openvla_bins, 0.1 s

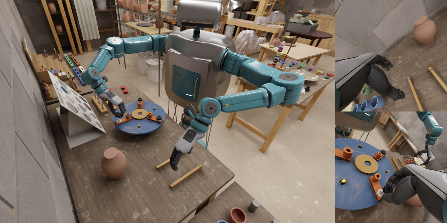R -260 11 882, -4 80 60, 92 27 -30, 23, tips 16 25 124, 23 63 125, 6 63 126. L 55 179 647, -4 79 62, 65 -45 61, 78, tips 15 0 124, 24 -93 125, 6 -93 125. Base. Camera 706, 3 -79 -61

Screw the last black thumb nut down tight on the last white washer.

128 129 129 128 128 128 21 128 128 128 128 128 128 128 128 128 128 128 128 128 128 128 208 128 128 128 128 128 128 128 128 128 128 128 128
